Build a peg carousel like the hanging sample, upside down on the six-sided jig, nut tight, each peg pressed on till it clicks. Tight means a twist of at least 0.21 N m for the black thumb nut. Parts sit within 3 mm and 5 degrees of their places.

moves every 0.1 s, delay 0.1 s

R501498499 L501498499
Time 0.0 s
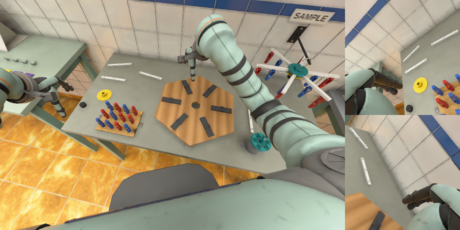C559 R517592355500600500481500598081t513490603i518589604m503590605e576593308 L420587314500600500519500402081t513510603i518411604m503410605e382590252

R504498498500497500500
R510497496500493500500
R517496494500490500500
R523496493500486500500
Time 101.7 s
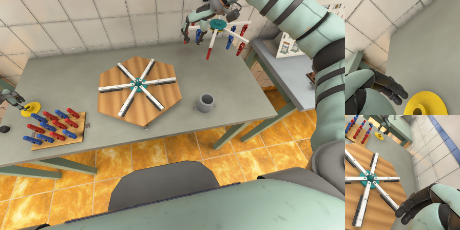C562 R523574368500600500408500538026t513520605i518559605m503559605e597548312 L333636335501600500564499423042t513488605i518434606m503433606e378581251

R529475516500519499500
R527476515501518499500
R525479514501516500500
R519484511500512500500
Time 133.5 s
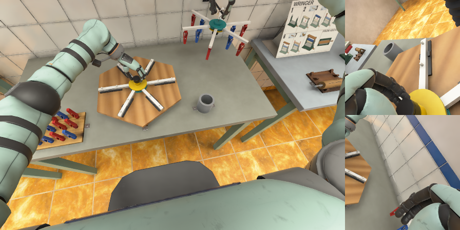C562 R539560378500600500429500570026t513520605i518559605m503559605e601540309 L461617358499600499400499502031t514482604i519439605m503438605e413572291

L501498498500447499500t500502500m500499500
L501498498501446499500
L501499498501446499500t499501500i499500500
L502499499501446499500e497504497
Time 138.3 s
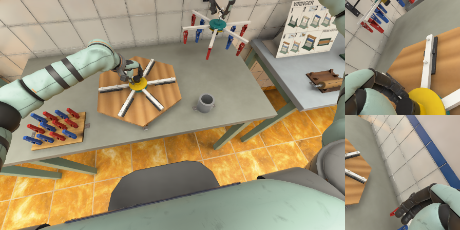C562 R539560378500600500429500570026t513520605i518559605m503559605e601540309 L462617358500600499464499407035t513484604i518436606m503436606e401571285

L500498500501446500500
L500497500501446501500
L500498500500446501500t499501500
L501498500500448501500t499496500i500504500m500503500e547501517
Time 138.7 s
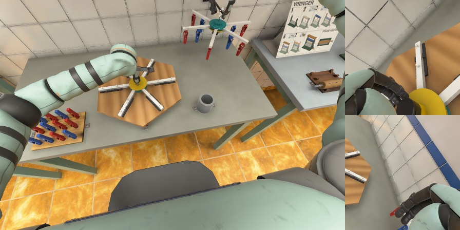C562 R539560378500600500429500570026t513520605i518559605m503559605e601539309 L462617359502600500545499411035t513484604i518436606m503436606e415574291

L500498500500456502500t500494500i500506500m500506500
L500497499500468502500t500495500i500506500
L500498498500483501500t500499500i500502500m500501500
L499498498500497501500t501495499i500503499m500501499
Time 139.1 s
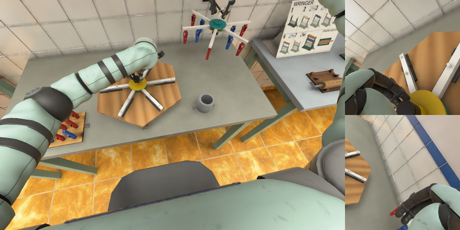C562 R539560378500600500429500570026t513520605i518559605m503559605e600539309 L462617359501600500587499450027t512481605i518441606m503440606e428574295

L499498497499512501500t501491498i500505498m500502498
L499498497499526500500t501490497i499506498m500503498
L499498498500539500500t500490498i499507498m500504499
L499499497500549500500
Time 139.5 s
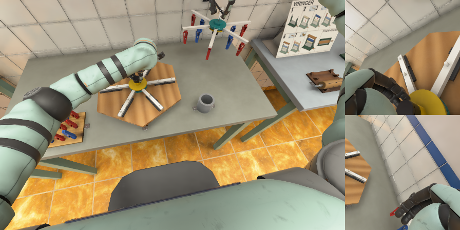C562 R539560378500600500429500570026t513520605i518559605m503559605e600539309 L462617359500600500571500430024t514478604i518442605m503441604e419574292

L499498497500554500500e457494485
L498498497500555499500t498491498i500507499
L498499497500554499500
L498499497500554499500
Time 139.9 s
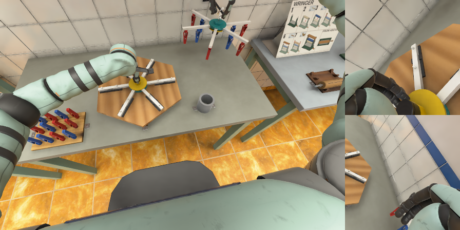C562 R539560378500600500429500570026t513520605i518559605m503559605e601539309 L463617358499600499498499400024t514478604i518442605m503441605e403572286

L498498498500554499500
L497498499500554499500
L497498499500554499500
L497498500500554499500
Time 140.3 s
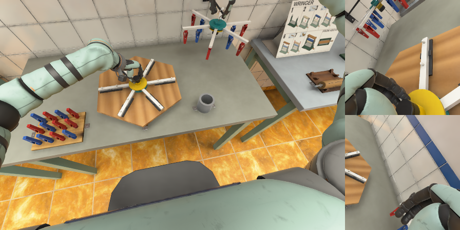C562 R539560378500600500429500570026t513520605i518559605m503559605e601539309 L462617358499600500425499434024t514478604i518442605m503441605e401570286

L497499500499555499500
L498499500499553499500
L499498499500544499500t497492498m501504499
L499498499500533500500
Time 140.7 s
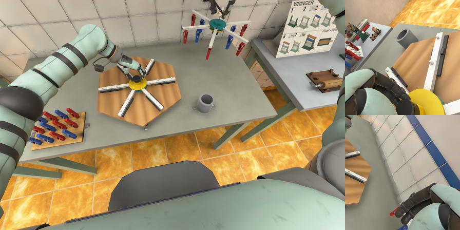C562 R539560378500600500429500570026t513520605i518559605m503559605e600539309 L461617358500600500400500508023t514478604i518442605m503441605e418568295

L499499499500518500500
hold
L499498498500501501500
hold
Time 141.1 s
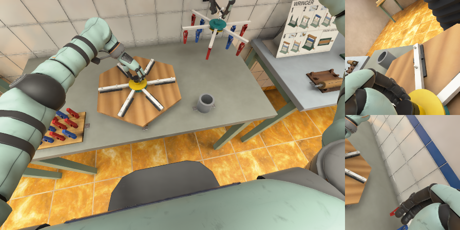C562 R539560378500600500429500570026t513520605i518559605m503559605e600539309 L461617358500600500405500530023t513478604i518442605m503441605e425566298

hold
Lt498494499i500505499m500503500
Lt499498500i500502500m500501500
Lt500501500i500499500m500499500
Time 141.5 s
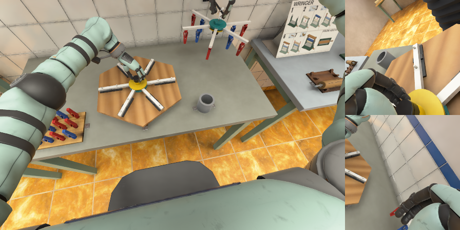C562 R539560378500600500429500570026t513520605i518559605m503559605e601539309 L461617358500600500405500530024t513478604i518442605m503441605e425566298

L500499499500497500500i500499500
L500499498500487500500t500502500i500498500m500498500
L500499498501475500500t499502500i500498500m500497500
L499498498501461500500t499504500i499496500m500496500
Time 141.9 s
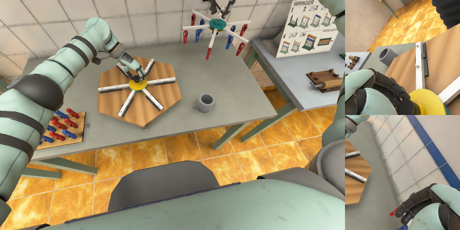C562 R539560378500600500429500570026t513520605i518559605m503559605e600539309 L461617358499600500401499516028t513480605i518440606m503439605e417568294

L499498498500450499500t500503500m500498500
L500498497501447499500t500503500
L501498497501446499500
L502498499501446499500
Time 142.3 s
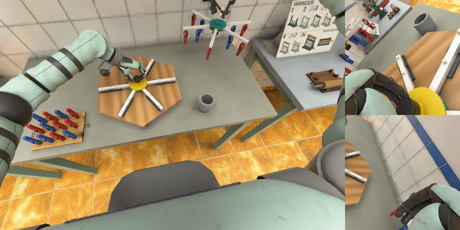C562 R539560378500600500429500570026t513520605i518559605m503559605e601539309 L462617358498600499417498445035t513483605i518436606m503436605e401569286

L502499499501447499500
L501499500501447499500t500501500
L500498500501446500500
L501498500501446500500
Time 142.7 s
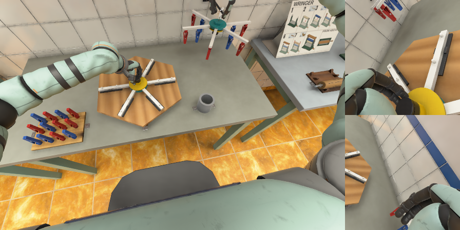C562 R539560378500600500429500570026t513520605i518559605m503559605e601539309 L462617358500600499484499401036t513484604i517436606m503436605e403569287

L501498501501446501500
L500498500500446501500e543501519
L500498500500447501500t500497500i500504500m500503500
L500498500500456502500t500495500i500506500m500505500
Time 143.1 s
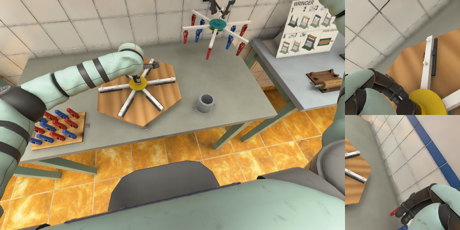C562 R539560378500600500429500570026t513520605i518559605m503559605e601539309 L462617359502600500562499422036t513485604i517436606m503436605e419570294

L499498498499468502500i500506500m500505500
L499498498499483501500t500495500m500505500
L499498498500497501500i500503499m500501499
L499498498500512501500t501493498i500505498m500501499
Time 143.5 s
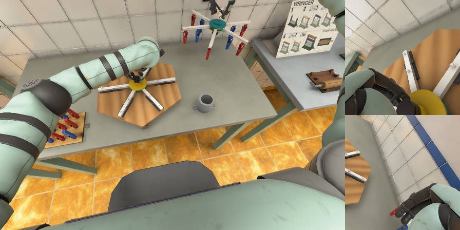C562 R539560378500600500429500570026t513520605i518559605m503559605e600539309 L462617359500600500587500452027t513481605i518442606m503441606e427569296

L499499498500526500500
L499499497500539499500t500492498i500506499m500503499
L499498497500549500500t500491498i500507499
L499498497500554500500t499491498m500504499e459496485
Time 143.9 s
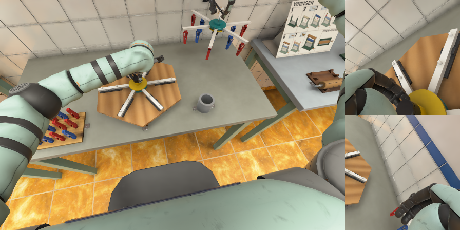C562 R539560378500600500429500570026t513520605i518559605m503559605e600540309 L462617359500600500557500418025t514480604i518442605m503441605e413571292

L499498497500555499500t499490498i500508498
L499499497500554499500
L498498497500554499500
L498498497500555499500i499508498
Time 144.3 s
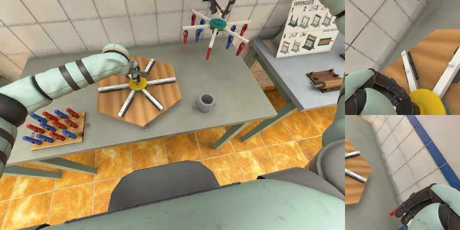C562 R539560378500600500429500570026t513520605i518559605m503559605e601539309 L463617358499600499477499403024t513479604i518443605m503442605e400568286

L498499498500554499500
L497499499500554499500
L497498499500554499500
L498498499499554499500
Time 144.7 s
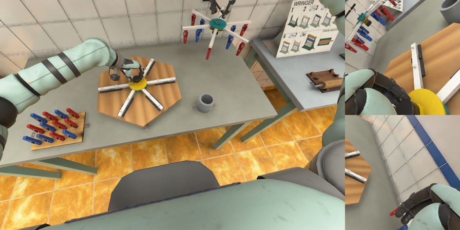C562 R539560378500600500429500570026t513520605i518559605m503559605e601539309 L462617358499600500413499451024t513479604i518442605m503442605e403569288

L498499500499553499500
L499499499500544499500
L499498499500533500500
L499498499500518500500
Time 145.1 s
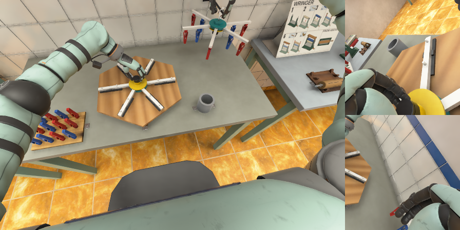C562 R539560378500600500429500570026t513520605i518559605m503559605e601539309 L461617358500600500402500521024t514479604i518442605m503442605e423566297

hold
hold
Lt499493499i500507499m501503500
Lt500498500i500502500m500501500
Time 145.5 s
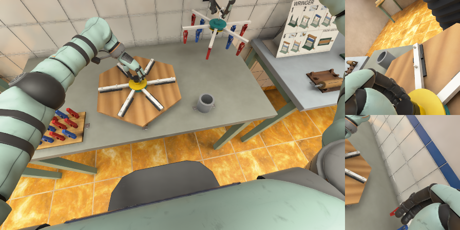C562 R539560378500600500429500570026t513520605i518559605m503559605e601539309 L461617358500600500405500530024t514479604i518442605m503442605e425565298

Lt500501500i500499500m500499500
L499499498500497500500t500501500
L499499498500487500500t500502500i500498500m500498500
L500498497500475500500t500502500i500498500m500497500
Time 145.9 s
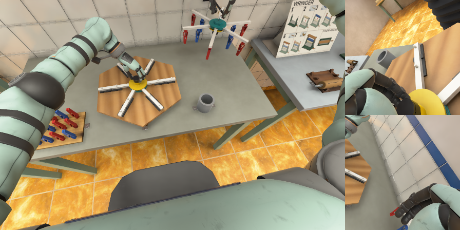C562 R539560378500600500429500570026t513520605i518559605m503559605e600539309 L461617358500600500403500526027t514481605i518441606m503440605e421566296

L500498497500461500500t500504500i500496500m500496500
L499499498500451500500m500498500
L500499498501447500500t499502500
L501498498501446499500t499501500
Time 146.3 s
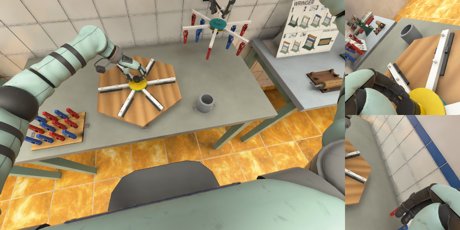C562 R539560378500600500429500570026t513520605i518559605m503559605e601539309 L462617358498600499407498463034t514484605i518437606m503437605e403568287

L502498498501446498500
L502498499501446499500m500499500
L501498500501446500500
L501498500501446500500
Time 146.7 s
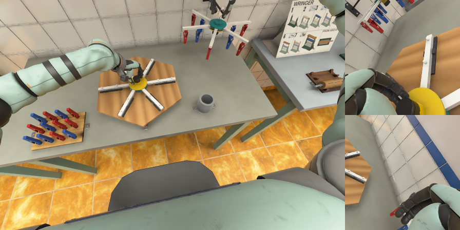C562 R539560378500600500429500570026t513520605i518559605m503559605e601539309 L462617358500600499464499407035t513484605i518436606m503437605e400565287

L500498500501446500500
L500498501501446501500e536500519
L500498501500446501500
L500497500500447502500t500497500i500504500m500503500
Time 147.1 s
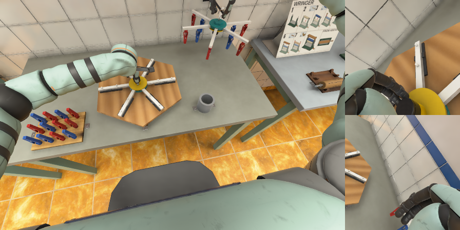C562 R539560378500600500429500570026t513520605i518559605m503559605e601539309 L462617359502600500545499411036t513484605i518436606m503436605e414566294

L500497499500456502500t500495500i500506500m500505500
L500498499500468502500i500506500m500505500
L499498499500483501500t499498500i500502500m500502500
L499498498500497501500t500496499i499503499
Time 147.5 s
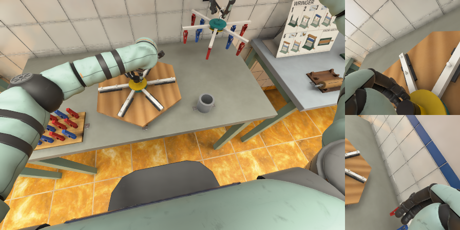C562 R539560378500600500429500570026t513520605i518559605m503559605e600539309 L462617359500600500587500451028t513481605i518441606m503440605e426565297

L499498497500512500500t501492498i499506498m500502499
L499499498500526500500t501489498i499507498m500503499
L499499498500539500500t500491498
L499498497500549500500t500490498i500508498m501504499e461500486
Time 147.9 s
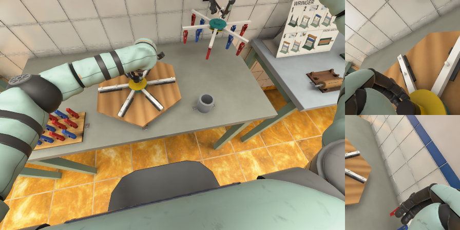C562 R539560378500600500429500570026t513520605i518559605m503559605e600539309 L462617359500600500571500430025t514479604i517442605m503441605e417567295

L499499497500554500500
L499499497500555500500
L499499497500554499500
L498499497499554499500
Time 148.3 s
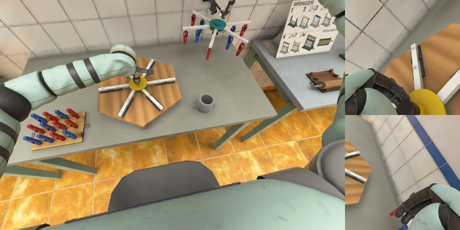C562 R539560378500600500429500570026t513520605i518559605m503559605e601540309 L463617358499600500498499400025t514479604i518442605m504441605e402566288

L498499497499554499500
L497499498500554499500
L497499499500554499500
L497498499500554499500
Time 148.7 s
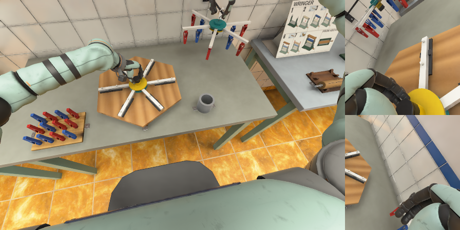C562 R539560378500600500429500570026t513520605i518559605m503559605e601540309 L462617358498600499432498427025t514478604i518441605m504440605e399565286

L497498499500554498500
L498499499499553499500
L499499499500544499500t498491498m500504499
L499499499500533500500
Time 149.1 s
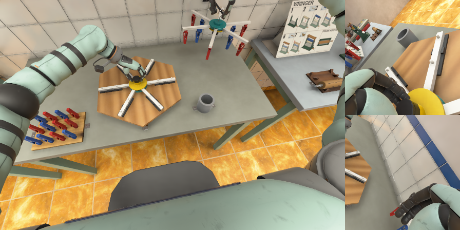C562 R539560378500600500429500570026t513520605i518559605m503559605e601540309 L461617358500600500400500508025t514478604i518441605m504441605e418567295

L499498498500518501500
hold
L499499498500501500500
Lt498492498
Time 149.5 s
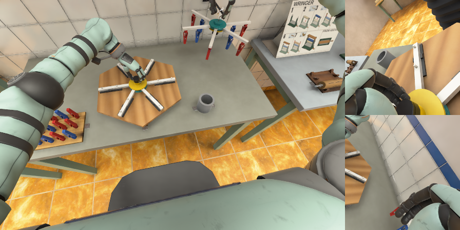C562 R539560378500600500429500570026t513520605i518559605m503559605e600539309 L461617358500600500405500530025t514479604i518441605m504441605e425565298

L499498498t498491498
Lt498493498i500506499m500503499
Lt499498500i500502500m500501500
Lt500501500i500499500m500499500
Lt500501500i500499500m500499500
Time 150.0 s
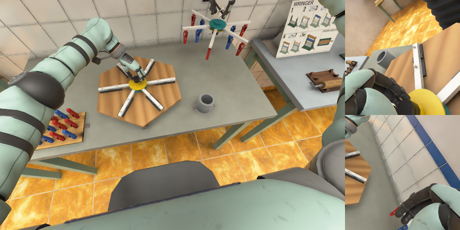C562 R539560378500600500429500570026t513520605i518559605m503559605e601540309 L461617358500600500405500530026t514479605i518441606m503440605e425565298

L499499498500497500500t500502500i500498500m500498500
L499499498500487500500t500502500i500498500m500498500
L499498498500474500500t500503500i500497500m500497500
L499498497500461500500t500503500m500498500
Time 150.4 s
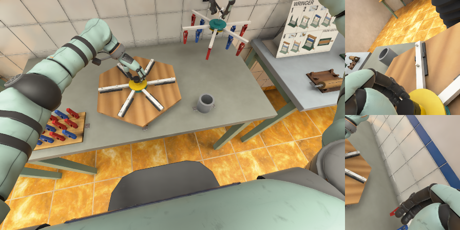C562 R539560378500600500429500570026t513520605i518559605m503559605e600539309 L461617358499600500401499516031t514482605i518438606m503438605e416567294

L500498497500451500500t499503500e454501479
L500498498501446500500
L501498498501446499500i499500500
L502498498501448498500
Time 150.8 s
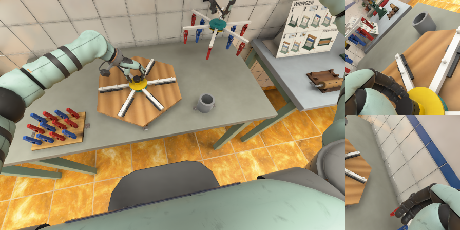C562 R539560378500600500429500570026t513520605i518559605m503559605e601539309 L462617358498600499417497444036t514484605i518436606m503436605e400563287

L502498499501449499500
L502498500501448500500t499500500
L501498500501447500500
L501497501501446500500
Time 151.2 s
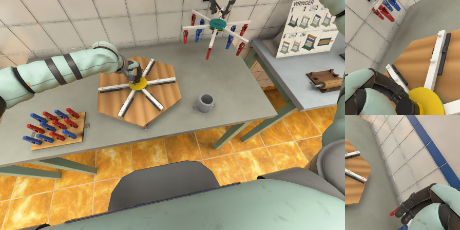C562 R539560378500600500429500570026t513520605i518559605m503559605e601539309 L462617358500600498482498402036t513485605i517436606m503436605e402561289

L500497501501446501500
L500498500501446502500
L500498500501447502500t500497500i500503500m500503500
L500498499500455502500t500495500i500506500m500505500
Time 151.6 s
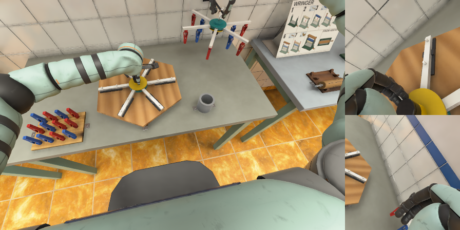C562 R539560378500600500429500570026t513520605i518559605m503559605e601539309 L462617359501600500560499420036t513485605i517436606m503436605e418562296

L500497499500467501500t500495500m500505500
L499497499500481501500t500498500i500502500m500502500
L499498498500495501500t500496499i500503499m500501499
L499498497500511501500t501492498i500505498m500503499
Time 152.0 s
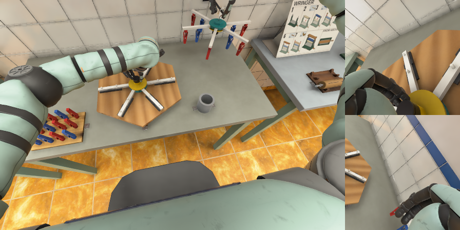C562 R539560378500600500429500570026t513520605i518559605m503559605e600539309 L462617359500600500588500452027t512481605i517441606m503440606e426562298

L499499497500525500500t501495499i500504499m500502499
L499499498500538500500t500495499e468502490
L499498498500548500500t499494499i500505499m500502499
L499498497499553500500t498493498i500505499
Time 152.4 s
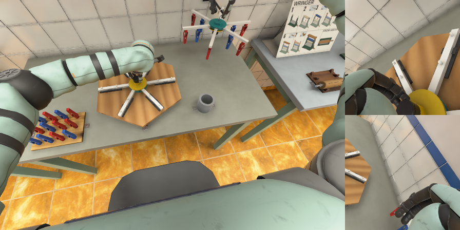C562 R539560378500600500429500570026t513520605i518559605m503559605e600539309 L462617359500600500558500419025t514479604i518442605m503441605e413563294

L499499497499555499500t498492498i500506499m500503500
L498499497500555499500t498492498m500503499
L498498497500554499500t499491498i500507498m501504499
L498499497500554499500
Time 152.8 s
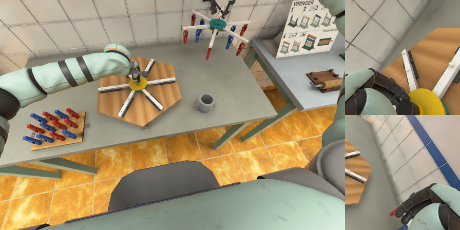C562 R539560378500600500429500570026t513520605i518559605m503559605e601539309 L463617358499600499479499402024t514478604i518442605m503441605e400562287

L497499498500552499500
L497498499500552499500
L497498500500553499500
L498498500500554498500
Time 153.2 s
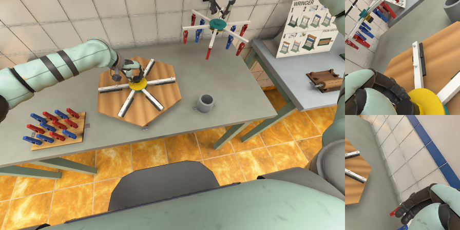C562 R539560378500600500429500570026t513520605i518559605m503559605e601539309 L462617358498600499415498447024t514478604i518442605m504441605e402565288

L498498499500554498500
L499499499500546499500
L499498499500535500500
L499498498500521501500
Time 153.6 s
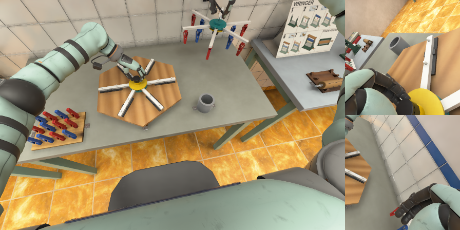C562 R539560378500600500429500570026t513520605i518559605m503559605e601539309 L461617358500600500402500518023t514478604i518442605m504441605e421565296

L500498498500508501500
L499498498500502500500
hold
hold
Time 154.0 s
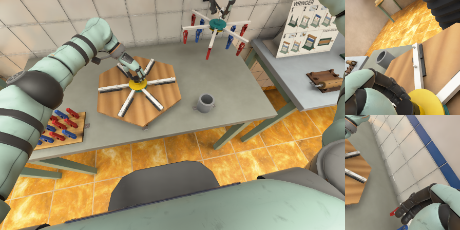C562 R539560378500600500429500570026t513520605i518559605m503559605e601539309 L461617358500600500405500530023t514478604i518442605m504441605e425564298

Lt499493498i499506499
Lt499497500i500503500m500502500
Lt500501500i500499500m500499500
L499498498500497500500t500501500
L500499498500487500500t500502500i500498500m500498500
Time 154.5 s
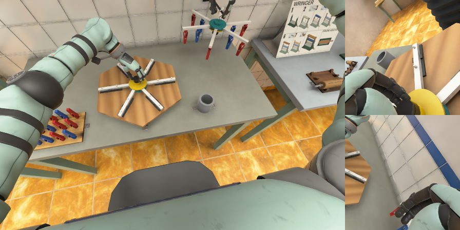C562 R539560378500600500429500570026t513520605i518559605m503559605e601539309 L461617358500600500405500530026t514479604i518441605m504440605e424564297

L500499498500474500500t500502500i500498500m500498500
L499498498500461500500t500503500i500497500m500497500e455503482
L499498498500451500500i500497500
L500499498501447500500
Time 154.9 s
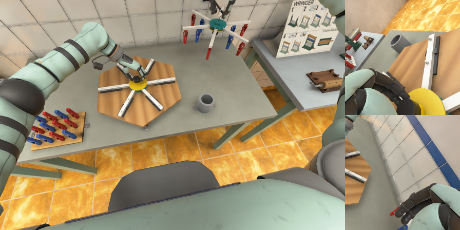C562 R539560378500600500429500570026t513520605i518559605m503559605e601539309 L461617358498600499401498483031t514482604i518438605m504438605e406565290

L501498498501446499500t500502500i499500500
L502498498501448499500t499502500i499500500
L502498498501451499500
L502498499501450499500
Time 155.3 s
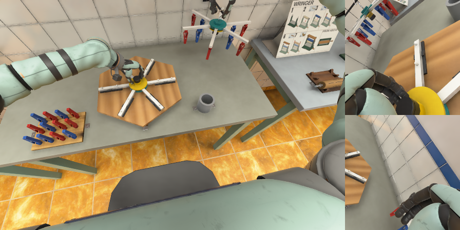C562 R539560378500600500429500570026t513520605i518559605m503559605e601539309 L462617358499600499444498417034t513484604i518437605m504437605e399558288

L501498500501447500500
L500498501501446500500
L500497501501446501500i500499500
L500497500500446502500
